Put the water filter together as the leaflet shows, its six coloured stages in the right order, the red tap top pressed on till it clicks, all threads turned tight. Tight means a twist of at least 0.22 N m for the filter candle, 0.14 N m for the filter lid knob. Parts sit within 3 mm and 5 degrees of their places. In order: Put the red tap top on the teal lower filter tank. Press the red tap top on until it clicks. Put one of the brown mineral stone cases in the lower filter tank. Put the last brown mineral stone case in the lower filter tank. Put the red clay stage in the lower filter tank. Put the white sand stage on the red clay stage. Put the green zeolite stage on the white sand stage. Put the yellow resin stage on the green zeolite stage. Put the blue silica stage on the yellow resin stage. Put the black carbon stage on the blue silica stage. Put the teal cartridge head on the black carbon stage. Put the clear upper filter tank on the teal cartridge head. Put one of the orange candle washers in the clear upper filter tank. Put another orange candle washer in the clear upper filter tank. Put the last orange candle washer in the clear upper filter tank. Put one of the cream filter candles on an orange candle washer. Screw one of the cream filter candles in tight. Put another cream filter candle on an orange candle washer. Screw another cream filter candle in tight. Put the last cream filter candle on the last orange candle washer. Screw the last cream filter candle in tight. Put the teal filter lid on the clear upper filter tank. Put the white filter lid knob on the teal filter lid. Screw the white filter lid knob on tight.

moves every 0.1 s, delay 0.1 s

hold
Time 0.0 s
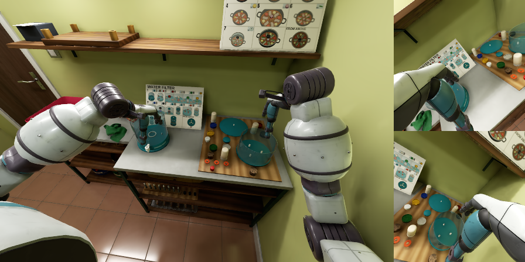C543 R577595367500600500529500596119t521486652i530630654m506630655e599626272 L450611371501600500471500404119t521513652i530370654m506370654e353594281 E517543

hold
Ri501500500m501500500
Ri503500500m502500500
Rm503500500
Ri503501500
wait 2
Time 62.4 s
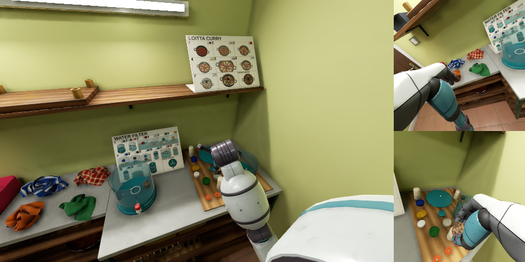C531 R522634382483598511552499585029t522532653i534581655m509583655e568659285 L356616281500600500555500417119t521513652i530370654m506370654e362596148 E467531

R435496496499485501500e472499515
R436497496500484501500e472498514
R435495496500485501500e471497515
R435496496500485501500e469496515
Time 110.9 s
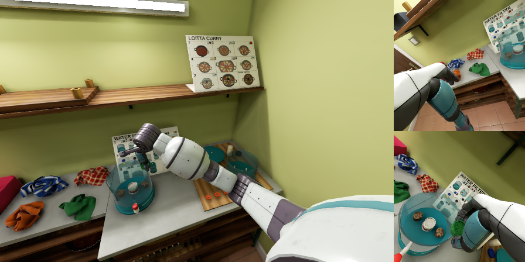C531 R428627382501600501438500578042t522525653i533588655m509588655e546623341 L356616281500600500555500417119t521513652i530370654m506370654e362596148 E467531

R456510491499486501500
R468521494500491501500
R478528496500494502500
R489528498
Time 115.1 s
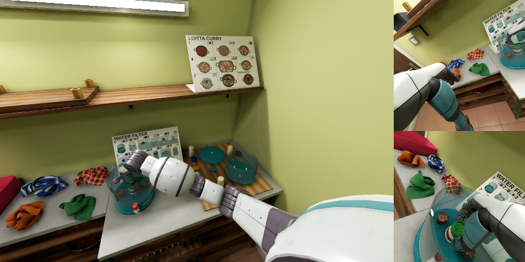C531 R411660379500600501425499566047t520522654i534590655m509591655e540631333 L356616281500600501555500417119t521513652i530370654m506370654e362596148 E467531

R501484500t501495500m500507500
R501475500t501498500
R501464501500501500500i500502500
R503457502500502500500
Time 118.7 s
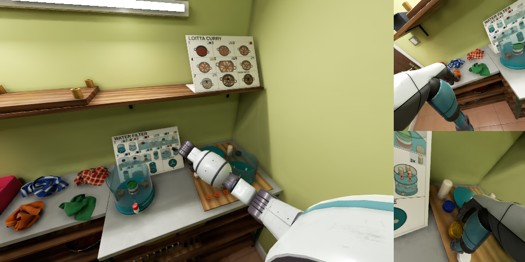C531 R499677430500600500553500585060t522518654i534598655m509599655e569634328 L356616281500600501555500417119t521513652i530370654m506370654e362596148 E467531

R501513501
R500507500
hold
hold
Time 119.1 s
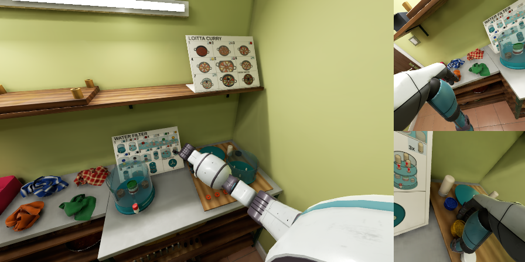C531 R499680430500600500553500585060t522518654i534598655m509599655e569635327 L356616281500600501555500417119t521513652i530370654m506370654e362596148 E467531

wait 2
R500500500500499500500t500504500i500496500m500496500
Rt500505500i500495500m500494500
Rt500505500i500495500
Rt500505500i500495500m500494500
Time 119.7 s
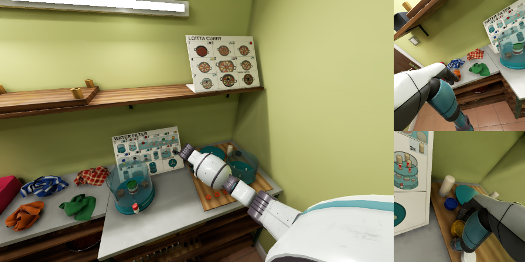C531 R499680430500600500552500585051t522522654i534594655m509593655e569635327 L356616281500600501555500417119t521513652i530370654m506370654e362596148 E467531

Rt500504500i500495500m500494500
Rt500504500i500495500m500494500
Rt500500499i500495500m500500499
Ri500495500
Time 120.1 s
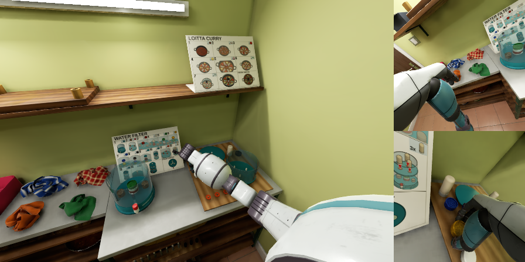C531 R499680430500600500552500585045t522524654i534588655m509589655e569635327 L356616281500600501555500417119t521513652i530370654m506370654e362596148 E467531

Rt500504499i500499500m500497499
R500499500t500509499i499499499m500495499
R500494499t501513499i499497499m500493499
R499486499t501513498i499495499
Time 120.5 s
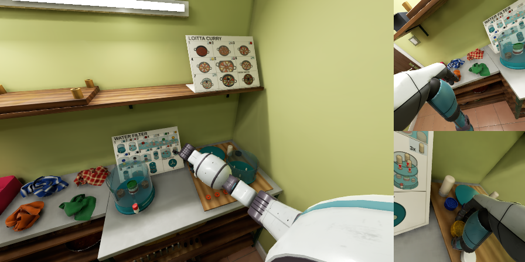C531 R499679430500600500552500585043t522525653i533588654m509589654e570635327 L356616281501600500555500417119t521513652i530370654m506370654e362596148 E467531

R494475497500498500500e502494507
R487466492500496500500t500511498e501492509
R476460486500492500500m500493498
R465458481500487500500
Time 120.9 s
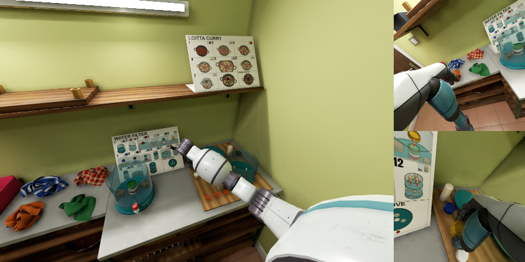C531 R493665426500600501546499589042t522526653i533588655m509589655e570632330 L356616281500600501555500417119t521513652i530370654m506370654e362596148 E467531

R459461476499483500500
R455463474499480500500e492493509
R453467473500477500500e492492510
R453470473500475500500e490492509
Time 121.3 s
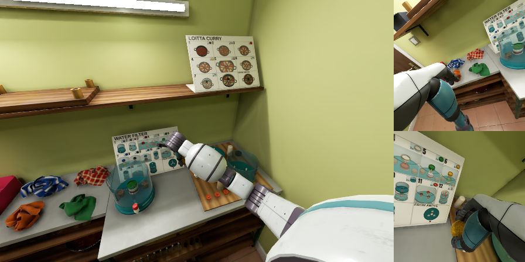C531 R474649415500600502518498598042t522525653i533588655m509589655e566629334 L356616281500600500555500417119t521513652i530370654m506370654e362596148 E467531

R453473472499473500500e489493509
R453473473499473501500e487492510
R453475473499473501500e485492510
R452475474499473501500e482491510
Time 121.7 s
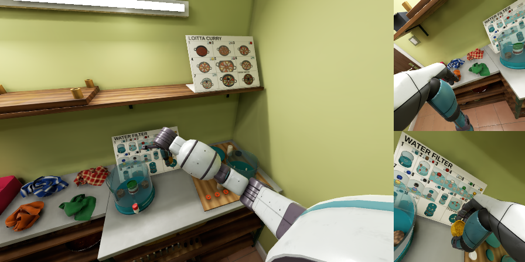C531 R454638403501600501478499598042t522525653i533588655m509589655e560626338 L356616281500600500555500417119t521513652i530370654m506370654e362596148 E467531

R452476473499473501500e479490510
R451479472499473501500
R450482471499473501500
R449486471499474501500
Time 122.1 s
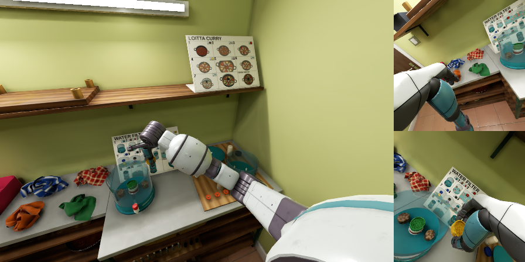C531 R433628391501600501441500581042t522525653i533588655m509589655e550621342 L356616281500600500555500417119t521513652i530370654m506370654e362596148 E467531

R452493473499478501500
R458502476500483501500
R469513483500489501500
R479520488499493501500
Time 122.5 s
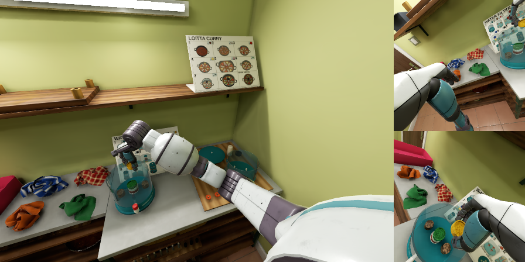C531 R415629380501600501422500563042t522525653i533588655m509589655e539621342 L356616281500600500555500417119t521513652i530370654m506370654e362596148 E467531

R489522494499496501500
R496520498500498501500
R499512500
hold
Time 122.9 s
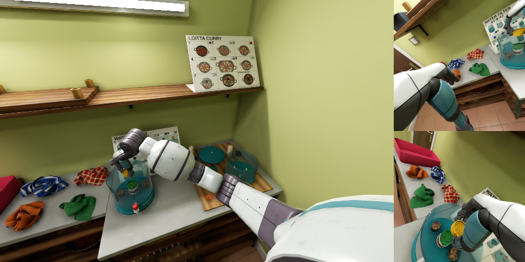C531 R412637378500600501420500560042t522525653i533588655m509589655e538623339 L356616281500600500555500417119t521513652i530370654m506370654e362596148 E467531

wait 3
R500500500
hold
hold
R500511500
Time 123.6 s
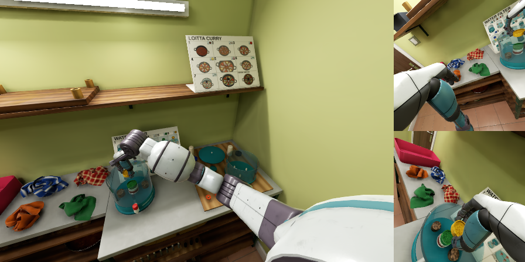C531 R412637379500600501420499560042t522525653i533588655m509589655e538624339 L356616281500600501555500417119t521513652i530370654m506370654e362596148 E467531

R500523500
R500533500e506509493
R499532501e506508493
R500527501
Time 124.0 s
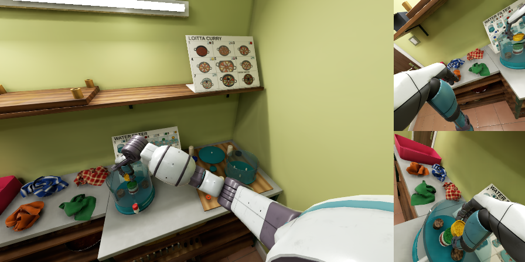C531 R412647379500600501420500560042t522525653i533588655m509589655e540627336 L356616281501600501555500417119t521513652i530370654m506370654e362596148 E467531

R500519500
R500512500
R500509499
hold
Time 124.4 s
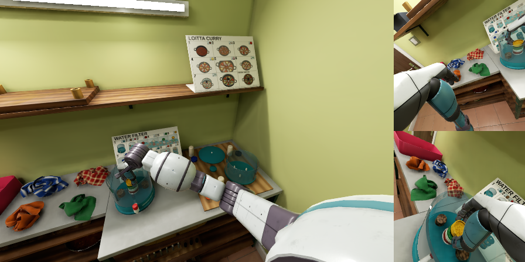C531 R412655379500600501420499560042t522525653i533588655m509589655e541629335 L356616281500600501555500417119t521513652i530370654m506370654e362596148 E467531

R500501500
hold
hold
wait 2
Rt500505500i500498500m500496499
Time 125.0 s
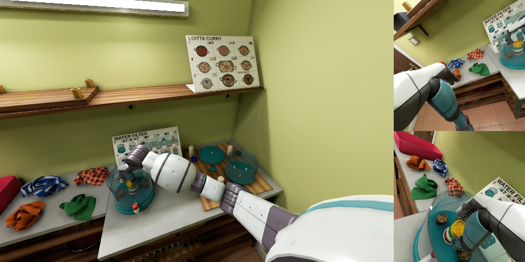C531 R412656379500600501420499560042t522525653i533587655m509589654e541629334 L356616281501600501555500417119t521513652i530370654m506370654e362596148 E467531

Rt500501500i500499500m500499500
Rt500499500i500501500m500501500
hold
Rt500499500i500502500m500501500
Rm500502500
R501497500t500495500i500505500m500506500
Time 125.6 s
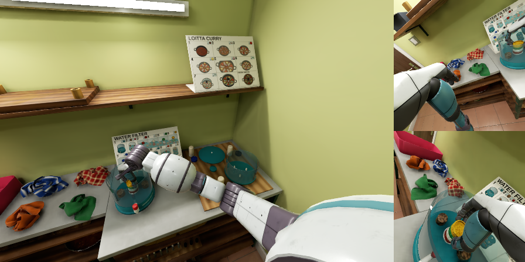C531 R412656379500600501420499560047t522523653i534590655m509591655e541629334 L356616281501600501555500417119t521513652i530370654m506370654e362596148 E467531

R501492500t500493500i500509500m500508500
R500484500t500495500
R501476500t500498500
R505468501i500501500
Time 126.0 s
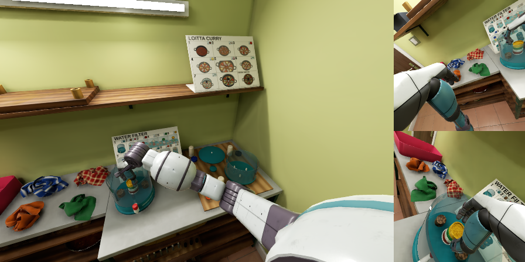C531 R412649379500600501420499560060t521517653i534598655m509598655e541628336 L356616281500600501555500417119t521513652i530370654m506370654e362596148 E467531

R509462503
R519464508500499500500
R529471512500498500500
R541480518499497499500
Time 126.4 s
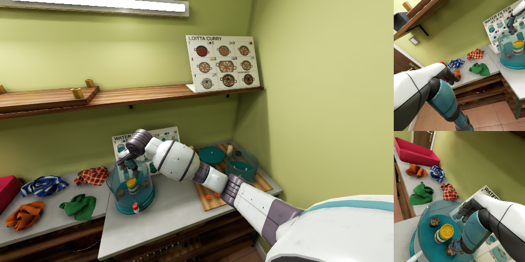C530 R420635382499600501419499559061t521517653i534598655m509599655e546623341 L356616281501600501555500417119t521513652i530370654m506370654e362597148 E467531

R550487524499495500500e544487510
R555495529500494500500
R557502532500494500500
R555507534499494500500
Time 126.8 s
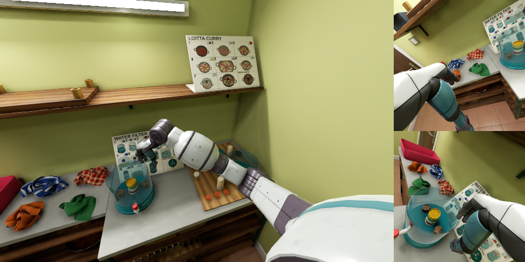C531 R443631394499600502414499552061t521517653i534598655m509599655e566618343 L356616281501600501555500417119t521513652i530370654m506370654e362596148 E467531

R552510537499494500500
R549513540500494499500
R548513542500494499500
R546514544500493500500
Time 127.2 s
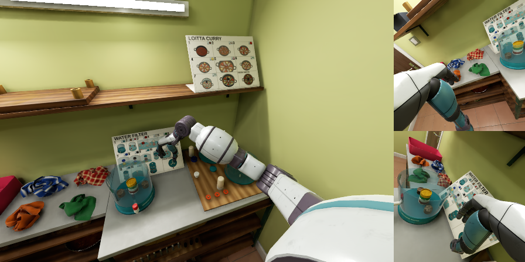C531 R465636411500600501410500543061t521517653i534598655m509599655e582613343 L356616281501600501555500417119t521513652i530370654m506370654e362596148 E467531

R543515546500493500500
R540516547500494500500
R537517549500495500500
R534522549500496499500
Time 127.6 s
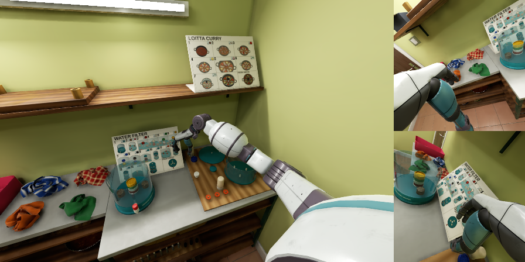C531 R483643432499600500406499534061t521517653i534598655m509599655e585608345 L356616281500600501555500417119t521513652i530370654m506370654e362596148 E467531

R531524548501496499500
R525528542501497500500
R519529534501498500500
R510526521
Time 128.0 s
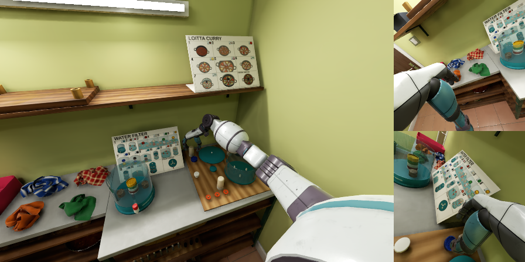C531 R494655450499600500404499529061t521517653i534598655m509599655e576606349 L356616281500600500555500417119t521513652i530370654m506370654e362596148 E467531

R504520510501499499500
R501512502
R500504500
hold
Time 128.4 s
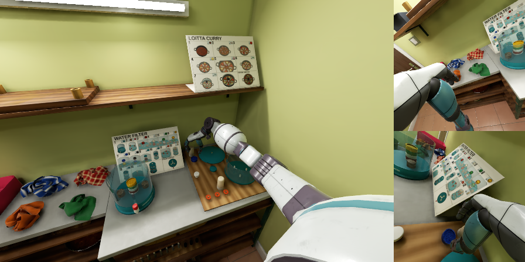C531 R495661453500600501404500528061t521517653i534598655m509599655e574607350 L356616281500600501555500417119t521513652i530370654m506370654e362596148 E467531

hold
hold
R500512500
R500524501
